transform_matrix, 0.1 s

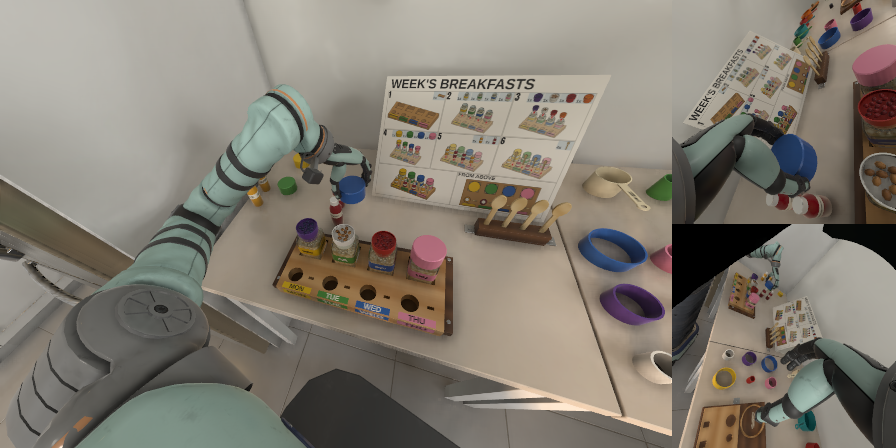R 466 -513 1185, 0 0 -100, 39 92 0, 64, tips 12 1 105, 18 78 105, 4 78 105. L 476 243 956, 1 1 -100, -89 46 -1, 52, tips 13 -8 105, 18 -72 105, 3 -72 105. Base. Head 33 40. Camera 178 46 1278, 48 42 -77, 53 -84 -12
right matrix: -0.921 0.389 0.001 0.466 0.389 0.921 -0.001 -0.513 -0.001 0.000 -1.000 1.185; gripper: 0.064; thumb: 0.012 0.001 0.105; index: 0.018 0.078 0.105; middle: 0.004 0.078 0.105
left matrix: -0.456 -0.890 0.011 0.476 -0.890 0.456 0.009 0.243 -0.012 -0.005 -1.000 0.956; gripper: 0.052; thumb: 0.013 -0.008 0.105; index: 0.018 -0.072 0.105; middle: 0.003 -0.072 0.105
base: 0.000 0.000 0.000
head: 0.578 0.701

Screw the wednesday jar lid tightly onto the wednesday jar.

right matrix: -0.921 0.389 0.000 0.466 0.389 0.921 0.000 -0.513 0.000 0.001 -1.000 1.185
left matrix: -0.583 -0.813 -0.001 0.445 -0.813 0.583 -0.008 0.189 0.007 -0.004 -1.000 0.963; gripper: 0.037; thumb: 0.014 -0.024 0.103; index: 0.017 -0.061 0.105; middle: 0.004 -0.065 0.104
